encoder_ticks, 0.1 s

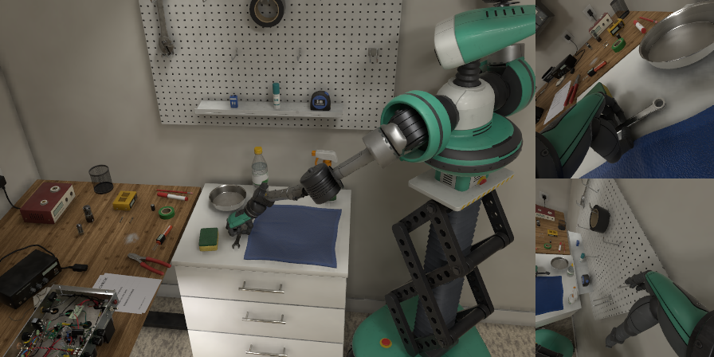R joints 163 10 -93 60 119 -109 55, 297 6 844, 0 0 -100, 100 0 0, 96, tips 15 -12 123, 21 106 124, 4 106 125, -13 107 122, -28 104 102. L joints 38 48 -65 51 27 -37 79, 514 503 -5, 1 0 -100, -71 -70 -1, 2, tips 18 -34 106, 19 -57 107, 6 -44 72, -10 -40 63, -21 -39 57. Torso joints 362. Camera -799 1254 1263, 68 -47 -56, -59 -81 -5
3908,2160,995,2732,3403,802,2669,96,15,-12,123,21,106,124,4,106,125,-13,107,122,-28,104,102,2486,2589,1308,2633,2355,1628,2944,2,18,-34,106,19,-57,107,6,-44,72,-10,-40,63,-21,-39,57,362

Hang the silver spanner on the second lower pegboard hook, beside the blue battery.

3908,2160,995,2732,3403,802,2669,96,15,-12,123,21,106,124,4,106,125,-13,107,122,-28,104,102,2484,2602,1311,2658,2358,1614,2943,1,18,-37,105,19,-53,106,6,-44,69,-10,-40,61,-20,-40,55,362
